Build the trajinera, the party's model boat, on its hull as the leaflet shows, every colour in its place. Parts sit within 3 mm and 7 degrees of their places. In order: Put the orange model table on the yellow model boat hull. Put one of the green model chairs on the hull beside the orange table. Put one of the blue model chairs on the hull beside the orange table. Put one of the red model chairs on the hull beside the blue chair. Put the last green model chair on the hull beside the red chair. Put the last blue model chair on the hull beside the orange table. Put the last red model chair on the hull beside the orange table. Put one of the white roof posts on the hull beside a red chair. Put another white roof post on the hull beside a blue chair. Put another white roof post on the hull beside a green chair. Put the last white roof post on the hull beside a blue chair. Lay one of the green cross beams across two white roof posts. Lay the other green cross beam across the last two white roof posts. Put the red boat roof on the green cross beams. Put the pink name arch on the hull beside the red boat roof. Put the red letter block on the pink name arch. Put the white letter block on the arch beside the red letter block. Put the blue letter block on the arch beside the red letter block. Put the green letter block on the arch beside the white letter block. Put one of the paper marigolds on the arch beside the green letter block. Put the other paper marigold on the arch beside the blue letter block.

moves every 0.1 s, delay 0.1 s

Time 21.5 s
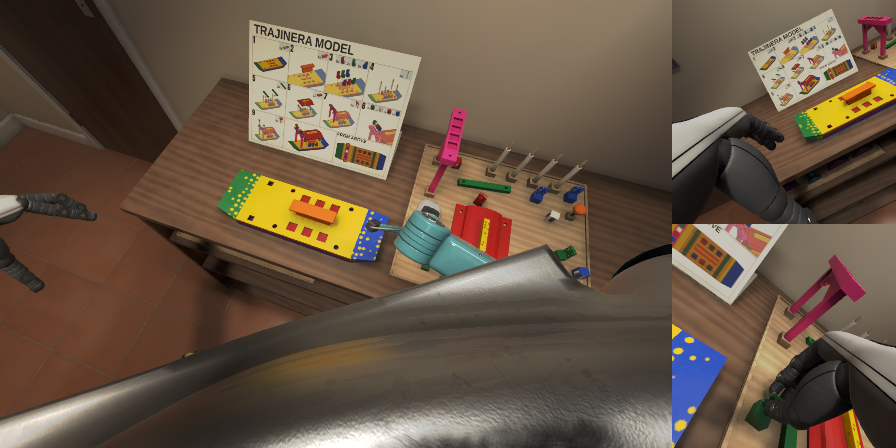C563 R546653326503600504555495584005t516536625i521556626m504557626e588600256 L395601295528596492472500404096t515512623i521394624m504394625e380575208 E483563

Rt500503499i500497499m500499499
Rt500508497i499494497m500499498
Rt501514495i499492496m500498498
R499493501t502517494i499493496m501496498
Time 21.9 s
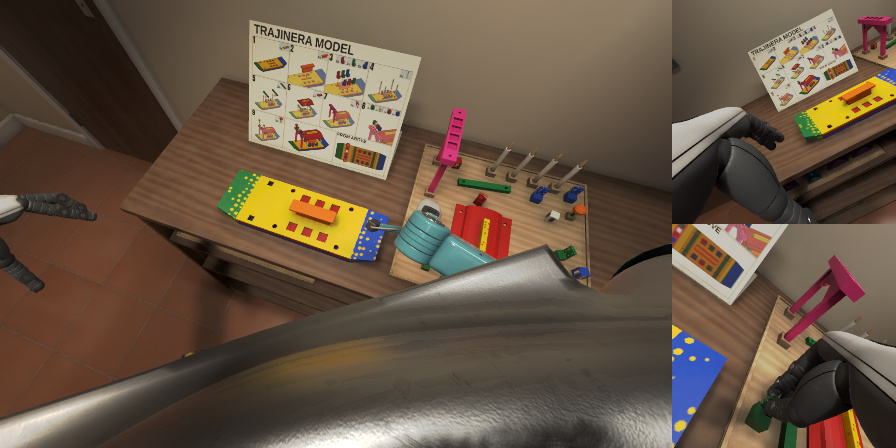C563 R546653326503600504555495584003t515536625i521552626m504555625e588600256 L395601295528596492472500404096t515512623i521394624m504394625e380575208 E483563

R497479502i500495497
R488470506500499500500i500494496e495502512
R474471511500497500500t502514495i499492496m500496498e482506520
R461478516500496500500e470509524
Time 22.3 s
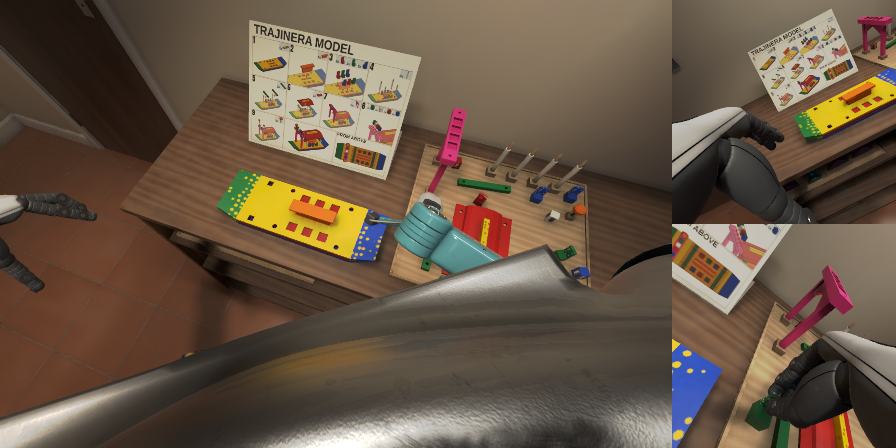C563 R544646327502600504554495584001t515538624i521554626m505555625e587600258 L395601295528596492472500404096t515512623i521394624m504394625e380575209 E483563

R455486519500495500500e462509526
R453492519500495500500e460507526
R452493519500495500500e460504525
R452493520500495500500
